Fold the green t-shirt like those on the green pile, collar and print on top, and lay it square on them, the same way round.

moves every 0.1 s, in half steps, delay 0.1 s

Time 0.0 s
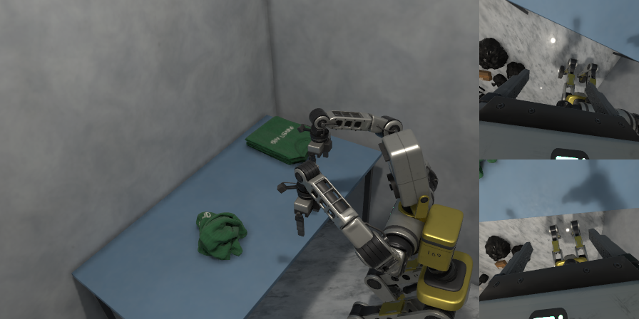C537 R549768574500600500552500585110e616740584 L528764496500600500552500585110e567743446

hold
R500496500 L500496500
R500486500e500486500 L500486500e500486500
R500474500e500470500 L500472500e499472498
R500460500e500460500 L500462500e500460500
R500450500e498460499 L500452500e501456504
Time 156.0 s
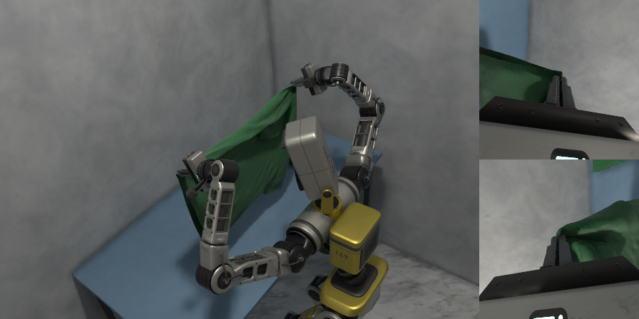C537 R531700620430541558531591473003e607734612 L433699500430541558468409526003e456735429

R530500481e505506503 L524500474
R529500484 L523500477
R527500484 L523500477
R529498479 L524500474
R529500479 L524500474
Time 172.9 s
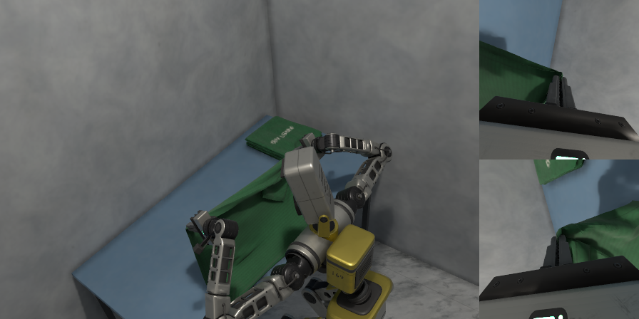C537 R529787623436556553543583464003e620795616 L424768507432547556463412530003e451787422

R482528516494500493500 L473532522497500497500
R482528516496500493500 L473534522497500497500
R482526518496500493500 L473534522496500495500
R482526518494500493500 L473534522496500495500
R480526516495500495500 L473532522497500497500
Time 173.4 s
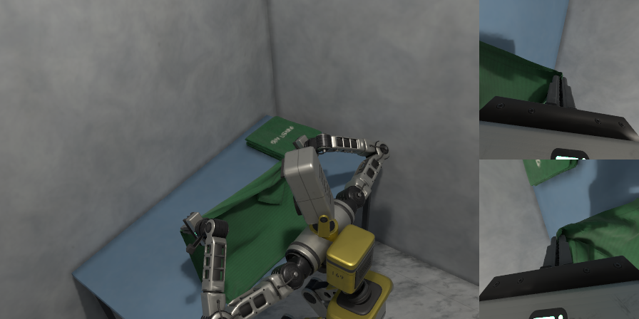C537 R524794628440563550548578460003e618794618 L417777514434552555460415533003e449788424

R480528516495500495500 L473532522497500497500
R482528516496500493500 L473534522497500497500
R482526516496500493500 L473534522495500495500e493494510
R482528516494500493500 L473534522
R484528517494500493500 L473530522497500497500
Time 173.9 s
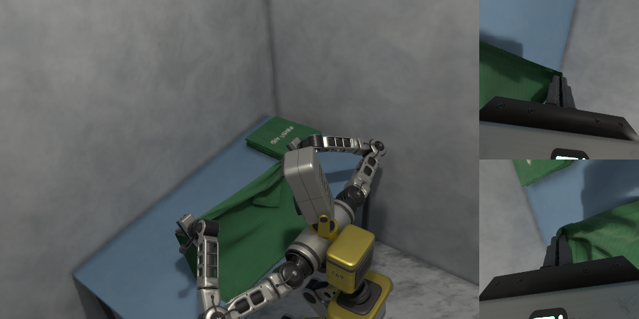C537 R518802632444568547553573456003e614793620 L409786520437556553457417536003e447788427

R482526518494500493500 L473534522496500495500
R482526516494500493500 L473534522496500495500
R482526516496500493500 L473532522497498497500
R482528516496500493500 L473534522497498497500
R484526515494500493500 L475532522497500497500
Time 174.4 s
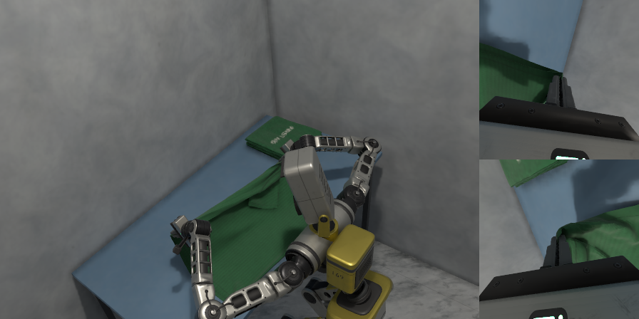C537 R513809637448574543557567453003e610792622 L402795527439560551453420538003e444788431

R490514509 L485518513497500497500
R497504503
hold
hold
hold
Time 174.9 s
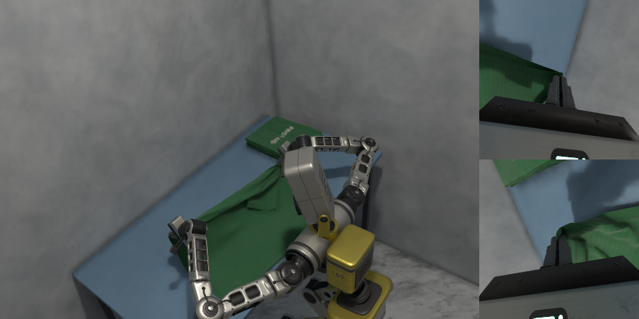C537 R511812638450576541559565451003e607791623 L399799529440562550452422540003e442788434

hold
hold
L501500498
hold
hold
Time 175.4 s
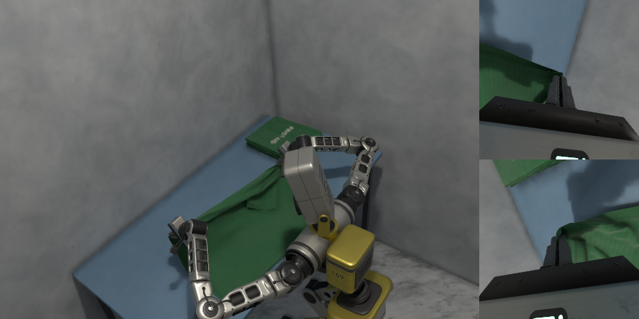C537 R511812638450576541559565451003e607791623 L399799529440562550452422540003e442788434

hold
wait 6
R490508509499502498500e492490502 L488512510498500499500
R480518518496502495500 L478524519497500497500
R475522522494500493500 L473530522497500497500
R477522521494500493500 L474528520497500497500e491496519
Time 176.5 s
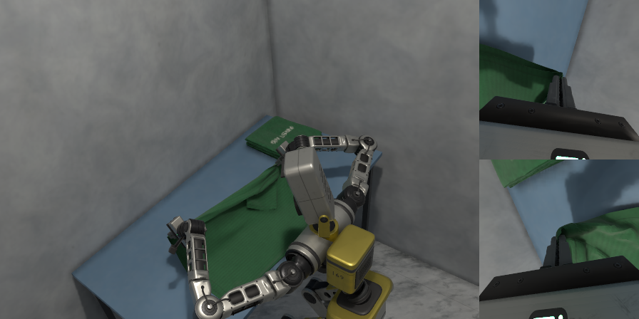C537 R509814640452577541559563450003e605789624 L397801531441564549451423541003e441788436

R477522521496500495500 L476526519497500497500e493490519
R476522519496500495500 L476526519497500497500e491494521
R476522519496500495500 L474526520497500497500
R477522521496500495500 L474528520497500497500
R477522521495500495500 L477530521497500497500
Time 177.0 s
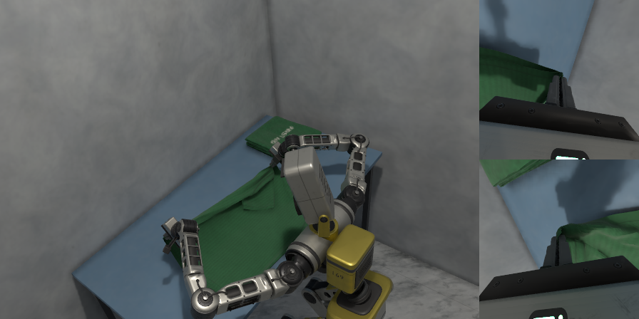C537 R502820646456582537563557448003e597788626 L390808536443567548449426543003e438787441

R476522519495500495500 L477528521497500497500
R475520522496500495500 L474528520497500497500
R477520521496500495500 L474526520497500497500
R476520519496500495500 L476528519497500497500
R476522519496500495500 L477528521497500497500
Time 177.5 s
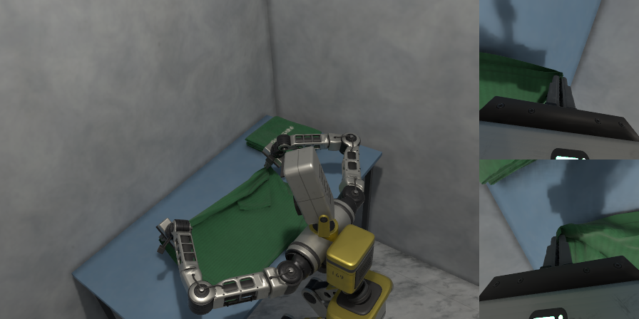C537 R495826651460585533566552445003e589787628 L383816542445570546446429545003e436788449

R477522521496500493500 L475528522497500497500
R477522521494500493500 L474526520497500497500
R476520519495500495500 L476526519497500497500
R474520520496500495500 L476526519497500497500
R477520521496500495500 L474528520497500497500
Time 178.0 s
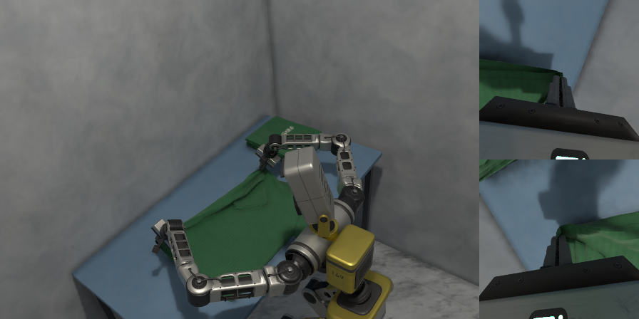C537 R489832657465589529569546443003e579788629 L376824547448573544444432547003e433789457

R477520521496500495500 L474528520497500497500
R477522521496500495500 L477528521497500497500
R478520519496500495500 L478524519497498497500
R487512512 L484516511
L495504504
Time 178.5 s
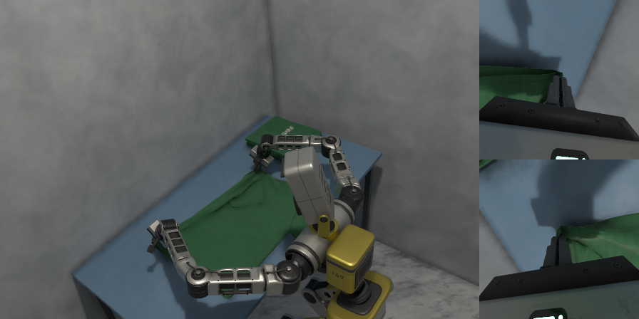C537 R482838662469592525571540442003e569789629 L370832553450576541441435549003e432792467

hold
hold
R500500500
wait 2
R500500500499500498500 L500500500
L500498500498500499500
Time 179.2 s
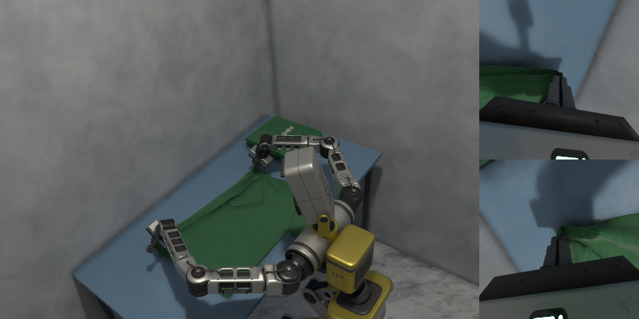C537 R482838663470592525571540442003e568789629 L369832553450576541441435548003e432792468

R497506503 L499492498494500493500
R494510508e491498498 L501486498490500488500
R492512509e491500498 L503482497487500485500
R492510509e489502499 L505482495485500485500
R496508507 L511486488487500485500
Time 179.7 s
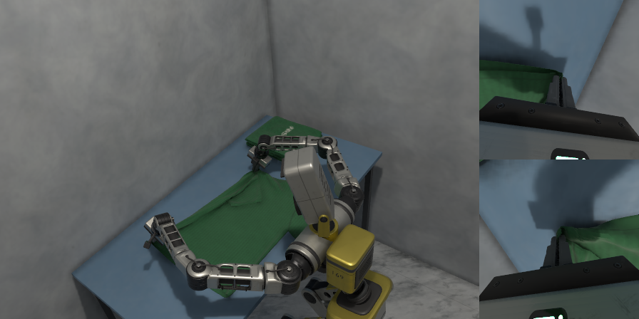C537 R480840664470592525571539442003e566789629 L370829553458583535436445553003e432790472

R499504502 L520492482488500487500
L523492479488500487500
L521492479488500487500
L522492481488500487500
L523494479488500487500
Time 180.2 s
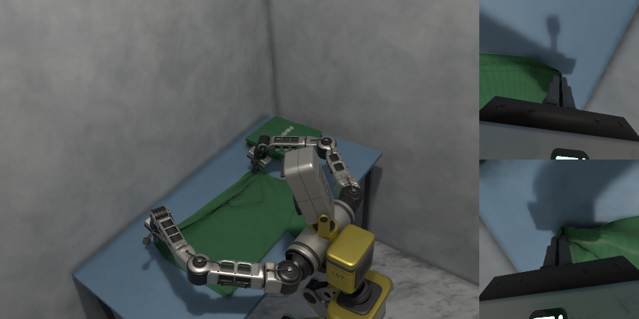C537 R480841665470592525571539442003e565790629 L375826548469592526430460559003e433787475

L525502478487500485500
L523510479487500485500
L524514481488500487500
L526514480488500487500
L525514478490500486500
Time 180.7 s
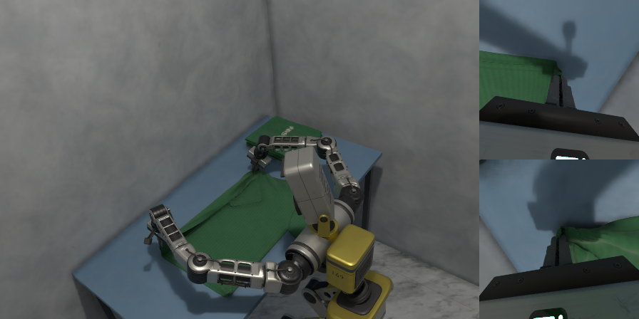C537 R480841665470592525571539442003e565790629 L381827543480597516426474562003e433785476

L523516479490500486500
L520520482490500488500
R500502500 L517524487491500490500
R500504500 L514526490491500492500
R500506500 L514526490493500491500
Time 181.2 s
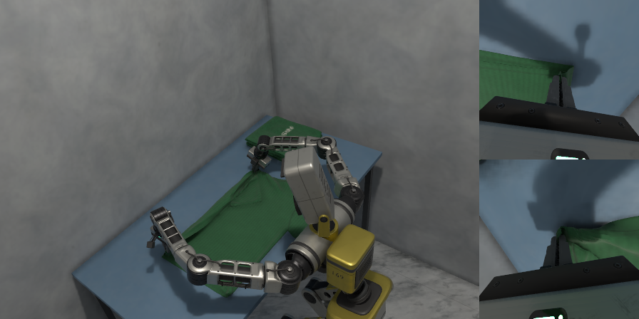C537 R480841665470592525571539442003e565790629 L387833538492599507424489564003e433787475

L513526488493500491500
R501504502 L513526488494500493500
R499504502 L514524490494500493500
L514522490494500493500
L509514493495500495500
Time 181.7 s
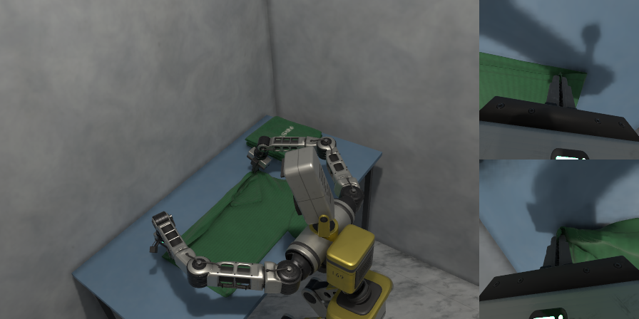C537 R480842665470592525571539442003e565790629 L391840535498600501423498564003e432789475

hold
L500500500
hold
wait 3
L496504501
R500502500 L495506504
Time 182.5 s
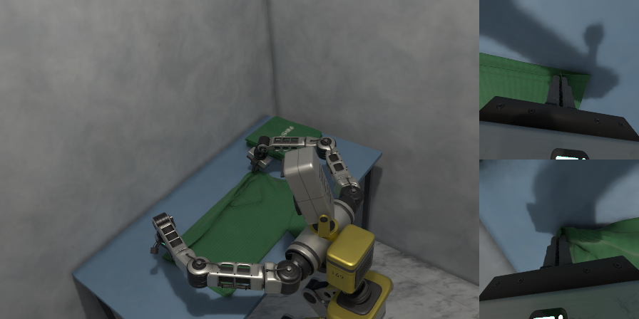C537 R480842665470592525571539442003e565790629 L392841534500600500423500564003e432790475

L493508506
L495506505500500500510
L500504500500500500509
L507502494500500500513
L509500493
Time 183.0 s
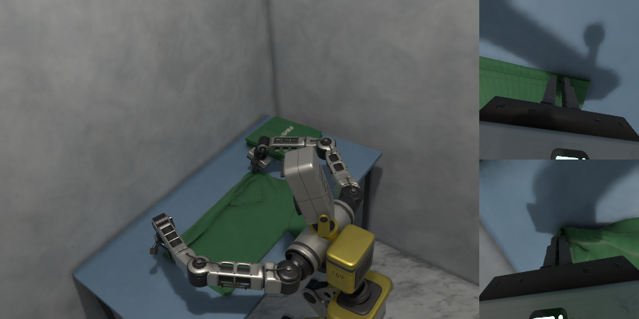C537 R480842665470592525571539442003e565790629 L391843535500600500423500564015e432791476

L509498493500500500512
L509500493
L509496493e501490489
L505478496
L501456498
